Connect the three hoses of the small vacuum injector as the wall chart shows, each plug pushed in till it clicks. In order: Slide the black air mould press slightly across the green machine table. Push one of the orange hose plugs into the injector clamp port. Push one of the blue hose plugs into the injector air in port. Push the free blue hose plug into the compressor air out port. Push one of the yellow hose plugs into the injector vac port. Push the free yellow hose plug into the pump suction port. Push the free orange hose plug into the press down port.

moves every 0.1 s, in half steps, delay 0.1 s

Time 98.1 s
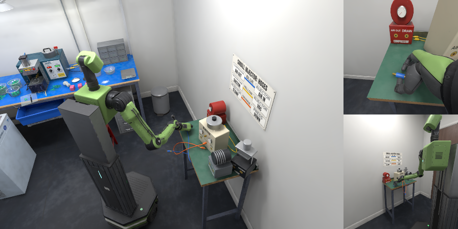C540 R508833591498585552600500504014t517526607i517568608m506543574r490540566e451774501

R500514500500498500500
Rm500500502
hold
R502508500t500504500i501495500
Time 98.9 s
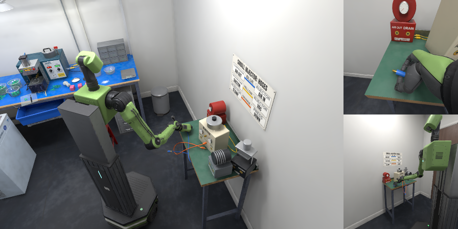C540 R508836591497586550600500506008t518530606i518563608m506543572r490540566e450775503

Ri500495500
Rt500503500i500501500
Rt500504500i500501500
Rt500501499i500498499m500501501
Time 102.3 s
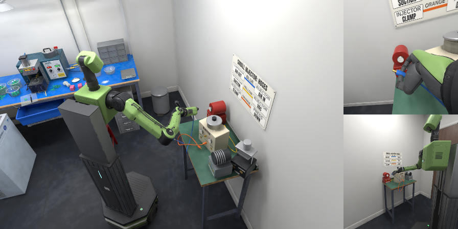C540 R525782595511565575599489495002t518534606i518558608m507545562r490544556e477745489

R533422509511514496500t502517490i504484489
R532422506511516496500t502519489i504482488
R531422504511516494500t503521487i505480486
R531422502511516494500t503522487i505479485
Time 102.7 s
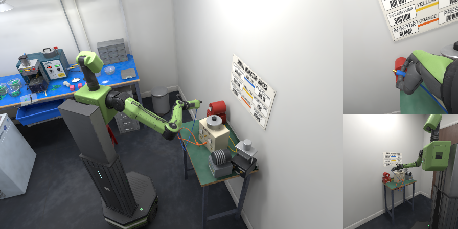C540 R531768596520559578598487485002t518535605i518558607m507545562r490544556e482738490

R529422500513518493500t503521487
R528422498513518493500t503521488
R526420497513518493500
R523418495515518493500
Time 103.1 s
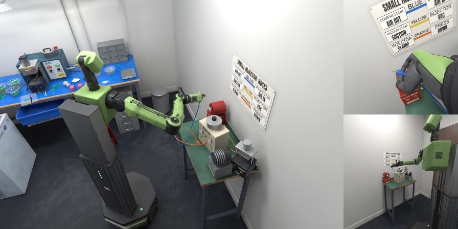C540 R538751596533550580595485471001t518535605i518558607m507545562r490544556e487729492

R523420493515516493500
R523420491515516493500
R518420490517516492500
R516418488517516492500
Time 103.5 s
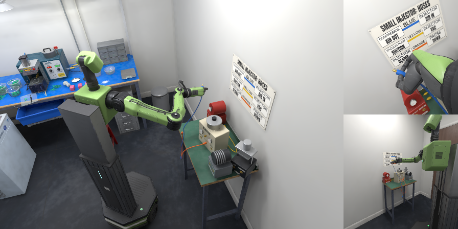C540 R543734594545539580589484458001t518535605i518558607m507545562r490544556e490722493

R514418489516514490500
R512416489516512490500
R508416490519510492500
R507416492519508492500
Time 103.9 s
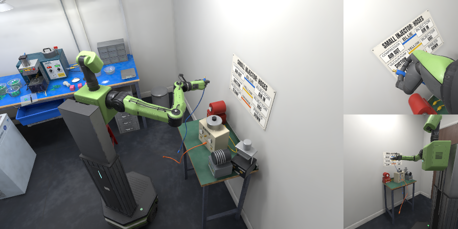C540 R546716592555526580584485447001t518535605i518558607m507545562r490544556e491716495

R505416495519504492500
R506418499521500492500
R506416501521498492500
R509416502523496491500
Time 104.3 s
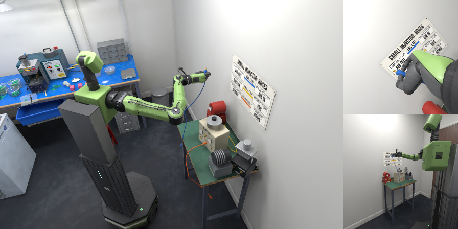C540 R548698591558510581582488443001t518535605i518558607m507545562r490544556e492714497

R511418502523494493500
R510416500523494491500
R508416500523492491500
R506416499522490489500
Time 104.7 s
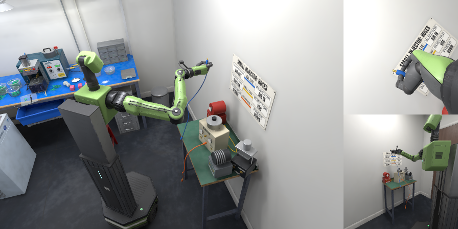C540 R550679592554494584583493445001t518535605i518558607m507545562r490544556e493717500

R504420499520490490500
R502434498515494493500t502520489i505479484
R500456500511496494500
R500476500
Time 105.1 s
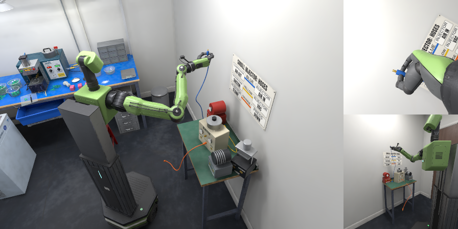C540 R550664592548480585586495450001t518535605i518558607m507545562r490544556e494719506

hold
hold
hold
hold
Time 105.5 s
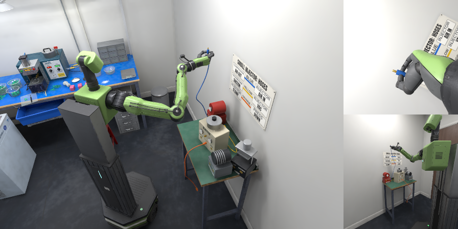C540 R551662592548478585587495450001t518535605i518558607m507545562r490544556e494719507

hold
hold
hold
hold
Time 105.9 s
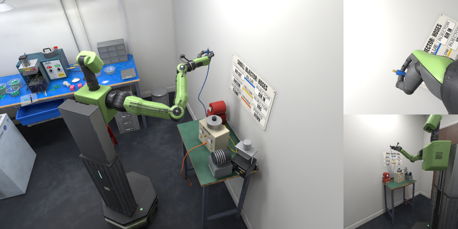C540 R551662592548478585587495450001t518535605i518558607m507545562r490544556e494719507

hold
hold
hold
hold
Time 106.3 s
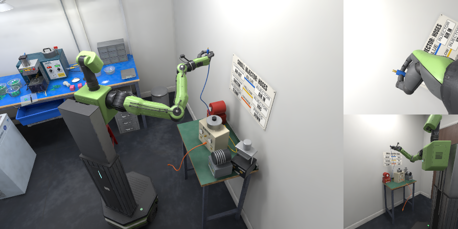C540 R551663592548478585587495450001t518535605i518558607m507545562r490544556e494719507

hold
hold
hold
hold
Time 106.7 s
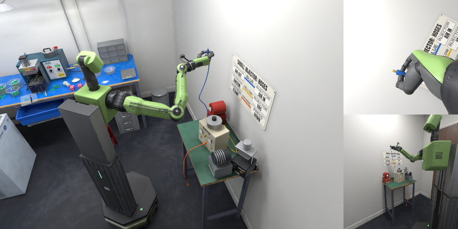C540 R551662592548478585587495450001t518535605i518558607m507545562r490544556e494719507

hold
hold
hold
hold
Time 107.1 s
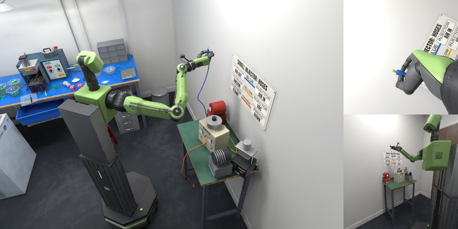C540 R551662592548478585587495450001t518535605i518558607m507545562r490544556e494719507

hold
hold
hold
Rt503520490i505478483
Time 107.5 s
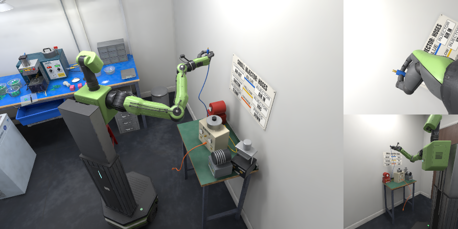C540 R551662592548478585587495450001t518535605i518558607m507545562r490544556e494719507

hold
hold
hold
hold
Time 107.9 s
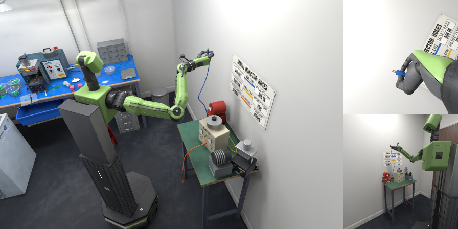C540 R551662592548478585587495450001t518535605i519558607m507545562r490544556e494719507

hold
hold
hold
hold
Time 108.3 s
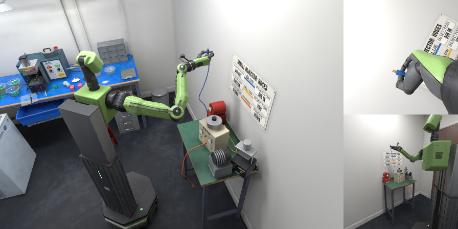C540 R551663592548478585587495450001t518535605i519558607m507545562r490544556e494719507

hold
hold
hold
hold
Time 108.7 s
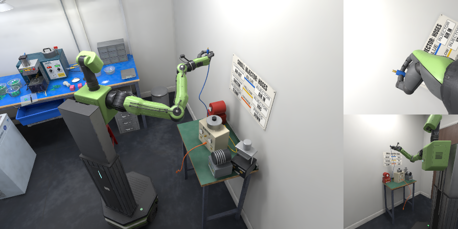C540 R551662592548478585587495450001t518535605i519558607m507545562r490544556e494719507

hold
hold
hold
hold
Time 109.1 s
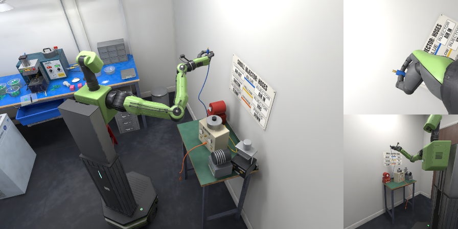C540 R551662592548478585587495450001t518535605i519558607m507545562r490544556e494719507

hold
hold
hold
hold
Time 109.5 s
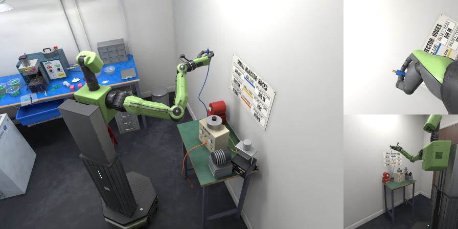C540 R551662592548478585587495450001t518535605i519558607m507545562r490544556e494719507

hold
hold
hold
hold
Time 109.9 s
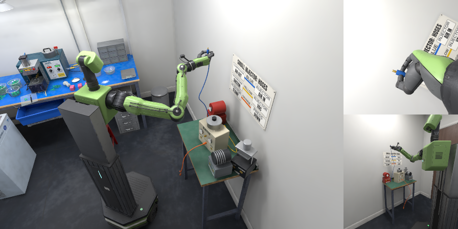C540 R551662592548478585587495450001t518535605i519558607m507545562r490544556e494719507

hold
hold
hold
hold
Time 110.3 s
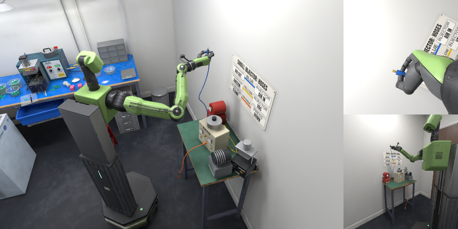C540 R551662592548478585587495450001t518535605i519558607m507545562r490544556e494719507

hold
hold
hold
hold
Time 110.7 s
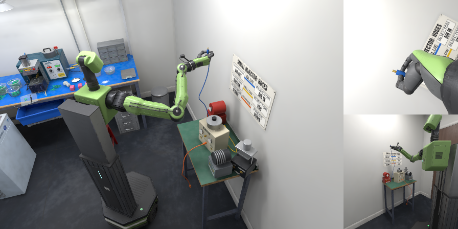C540 R551662592548478585587495450001t518535605i519558607m507545562r490544556e494719507

hold
hold
hold
hold
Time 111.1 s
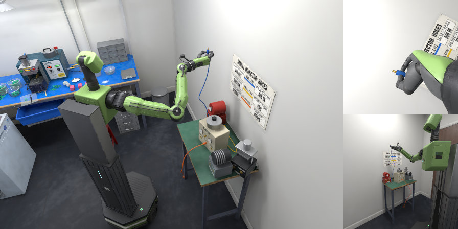C540 R551662592548478585587495450001t518535605i519558607m507545562r490544556e494719507

hold
hold
hold
hold
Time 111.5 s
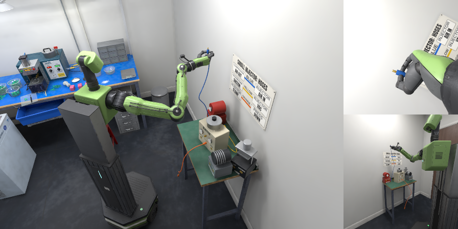C540 R551662592548478585587495450001t518535605i519558607m507545562r490544556e494719507

hold
hold
hold
Rt503520491i505479482
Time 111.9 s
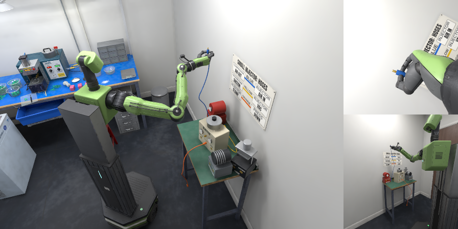C540 R551662592548478585587495450001t518535605i519558607m507545562r490544556e494719507

hold
hold
Rt504521489i505479483
hold
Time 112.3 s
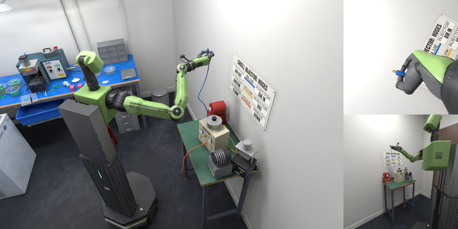C540 R551662592548478585587495450002t518534606i519557606m507545562r490544556e494719507

hold
hold
hold
hold
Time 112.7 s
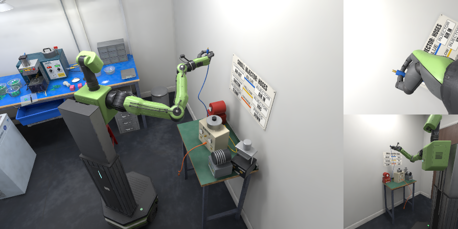C540 R551662592548478585587495450002t518534606i519557606m507545562r490544556e494719507

hold
hold
hold
Rt503522488i505480485
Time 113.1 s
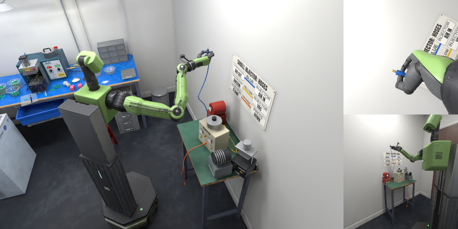C540 R551662592548478585587495450002t518534606i519557606m507545562r490544556e494719507

hold
hold
hold
R481504508500498502500
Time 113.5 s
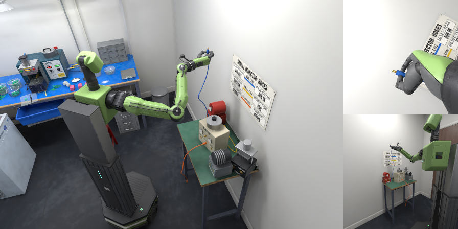C540 R551662592548478585587495450002t518534606i519557606m507545562r490544556e494719507

R459508517501496504500
R433516522501496506500
R415526522498496509500
R416542510492502512500
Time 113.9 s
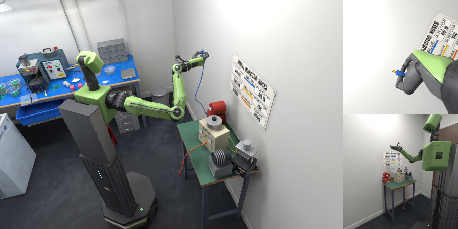C540 R540665595546479586588498452002t518534606i519557606m507545562r490544556e494722509

R428556497486508513500
R444572487481510516500
R458586486477512517500
R471594488477510519500
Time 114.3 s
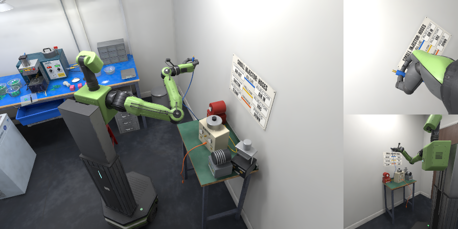C540 R526679594552493585585502448002t518534606i519557606m507545562r490544556e492727511

R478596490479510519500
R483596489481508518500
R485596487484508520500
R485596485486508519500
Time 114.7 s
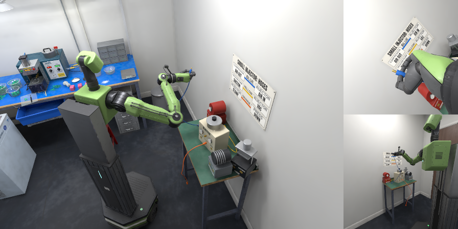C540 R522700591558513581581505442002t518534606i519557606m507545562r490544556e490732509

R482596483486508519500
R481594479486508519500
R481594477486508519500
R483592477485506517500
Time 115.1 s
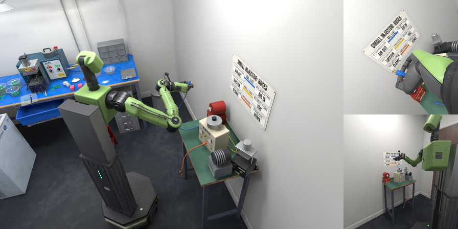C540 R518721587559529575576510436002t518534606i519557606m507545562r490544556e487737504

R481592476485506517500
R480592474483504518500
R480594474481502518500
R484592473481504516500t504522487i505480486
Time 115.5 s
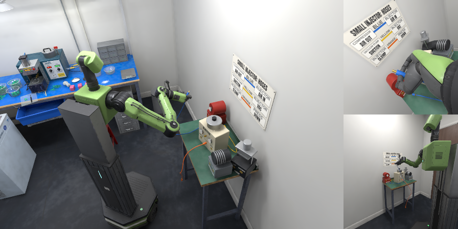C540 R515742581557544569573511432002t518534606i519557606m507545562r490544556e483742499

R488592470481506518500
R489590466481506516500
R490588461481508516500t503520488i504481487
R493586457481510516500t503521488
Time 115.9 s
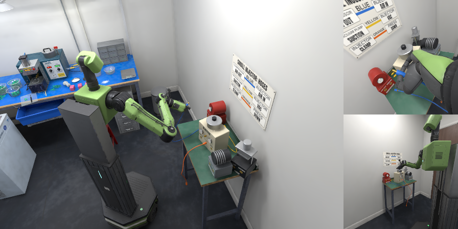C540 R512764572553562558568510427002t519534606i519557606m507545562r490544556e477748492

R492586455481512516500t503520488
R494584452481512516500t502516492i503484490m500500499r500500499
R496584450481514516500t501512495i502488493
R497582447483516516500t501509496i502490494
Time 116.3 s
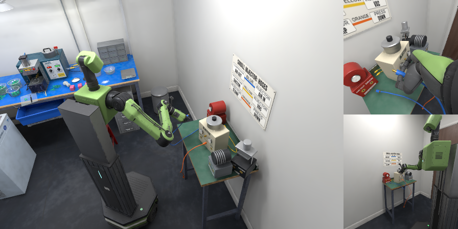C540 R511781562550573546561508421002t519534606i519557607m507545562r490544555e472752489

R497582447483516516500
R504582450481516516500t501510495m500500501
R511580455479516517500
R519574463475512518500t501512494i500489493r500500501
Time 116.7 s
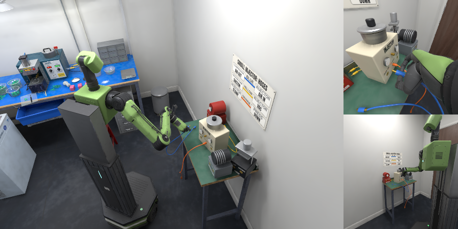C540 R511799551546584529550503414003t519533607i521557607m507545562r490544555e466757486

R520570469472508520500t502514493i501487492
R517564474472504522500t502516491i502485490
R513558477474502524500t502519489i504484489
R509544484481502518500t502521488i504482488
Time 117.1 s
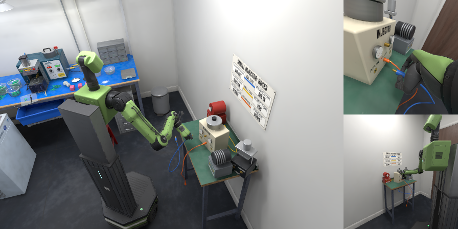C540 R515814543533594510546493412002t519534606i519557607m507545562r490544556e462763492

R504528491488502513500t502518490i504484489
R501512496i504484490
R500502500498500502500t501513493i503487492r500500499
Rt501510496i502491495
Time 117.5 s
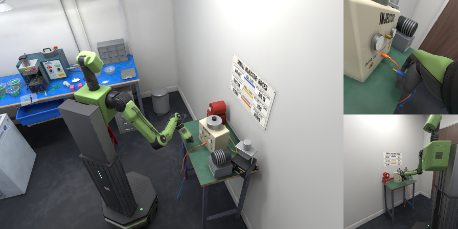C540 R515820541526597502546490412002t519534606i519557607m507545562r490544556e461766496

hold
hold
Rt501510495
hold
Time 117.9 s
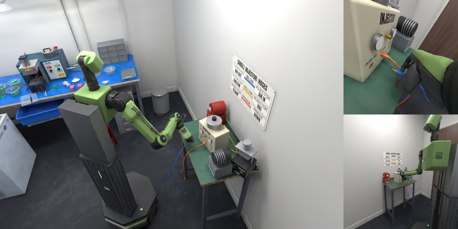C540 R515820541525597502546490412003t519533607i519558607m507545562r490544555e461766496

hold
R500500500
hold
hold
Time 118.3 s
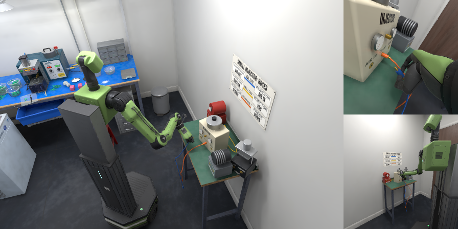C540 R515820541525597502546490412003t520533607i519558607m507545562r490544555e461766496

hold
hold
hold
hold
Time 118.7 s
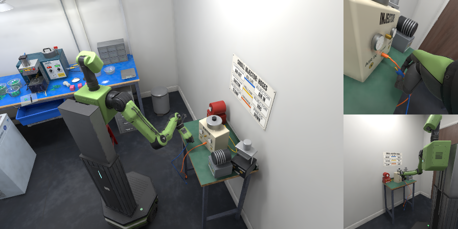C540 R515820541525597502546490412003t520533607i519558607m507545562r490544555e461766496

hold
R516508507498498502500t499511494r500500501
R532516514499496506500
R537520519499496506500
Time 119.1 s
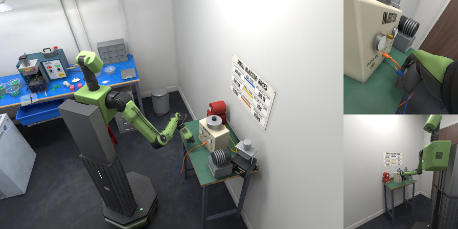C540 R518821542524597502547490412003t520533606i519558607m507545562r490544555e461766497

R537520521501496506500t500513493i502488493
R537518519501496506500t500515491i502486491
R534516517501496506500t500513493i501488492
R528514515501496506500t501515492i501486491
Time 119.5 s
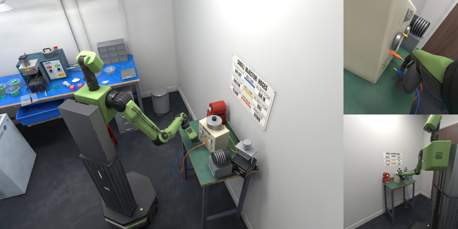C540 R525825546519598503550493414002t519534606i521558607m507545562r490544556e463767505

R519510510t501510495i498489493r500500499
R509504504502500500500t503512495i496488493
Rt503514493i501485491
Rt502510495i501489493
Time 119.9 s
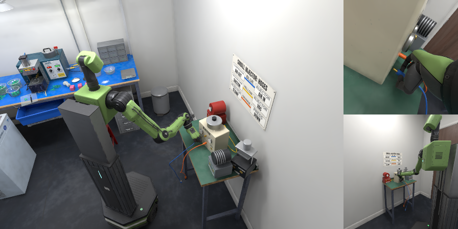C540 R529827548517598504551495414002t518534606i520558608m507545562r490544555e464767509

hold
Ri502490494
Rr500500501
hold
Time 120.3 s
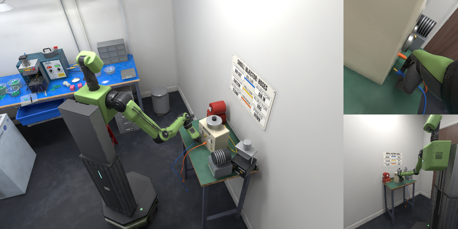C540 R529827548517598504551494414002t519534606i519558608m507545562r490544555e464767509

hold
hold
hold
hold
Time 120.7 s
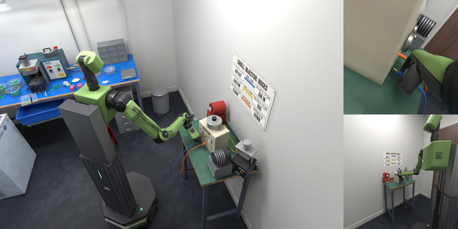C540 R529827548517598504551494414002t519534606i519558608m507545562r490544556e464767509

hold
hold
hold
hold
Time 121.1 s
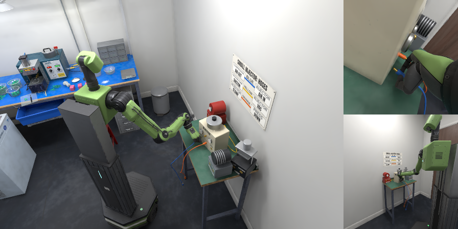C540 R529827548517598504551494414002t519534606i519558608m507545562r490544556e464767509

hold
R502500502
R507500505
R512498508
